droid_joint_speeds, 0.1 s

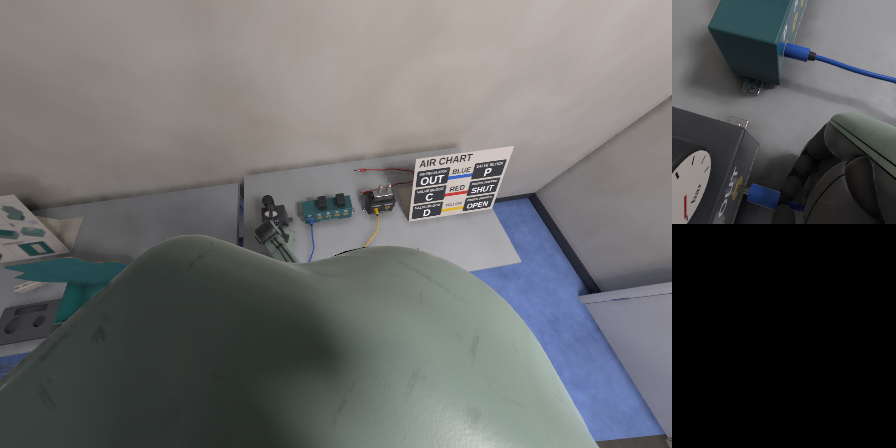R joints -73 4 87 -8 -77 137, 250 481 884, -11 69 -72, 49 -59 -64, 0, tips 22 43 129, 24 68 131, 8 52 90, -13 49 80. Torso joints 842. Base. Camera 80 35 1801, 36 25 -90, 57 -82 0

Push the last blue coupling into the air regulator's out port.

[0.02, 0.04, -0.02, 0.00, -0.01, -0.02, 1.00, 0.001, 0.027, -0.012, 0.001, -0.022, -0.012, 0.000, 0.000, 0.000, 0.000, 0.000, 0.000, 0.000, 0.000, 0.000, 0.00]
